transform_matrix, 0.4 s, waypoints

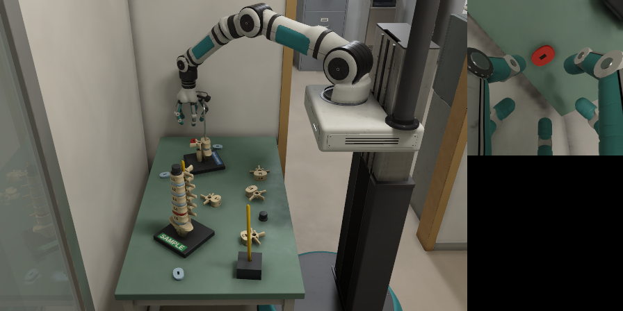R 594 -441 859, 0 -1 -100, 100 2 0, 74, tips 0 -45 147, 42 -14 146, 26 36 147, -27 36 147, -43 -14 147. Base. Camera 396 1250 1679, 1 -86 -51, -100 -1 0
matrix: -0.024 1.000 0.003 0.594 1.000 0.024 -0.007 -0.441 -0.007 0.003 -1.000 0.859; gripper: 0.074; thumb: 0.000 -0.045 0.147; index: 0.042 -0.014 0.146; middle: 0.026 0.036 0.147; ring: -0.027 0.036 0.147; little: -0.043 -0.014 0.147
base: 0.000 0.000 0.000

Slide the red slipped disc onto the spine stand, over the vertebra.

matrix: -0.014 1.000 -0.003 0.593 1.000 0.014 0.002 -0.440 0.002 -0.003 -1.000 0.849; thumb: 0.000 -0.044 0.147; index: 0.041 -0.013 0.146; middle: 0.026 0.035 0.147; ring: -0.026 0.035 0.147; little: -0.041 -0.013 0.147
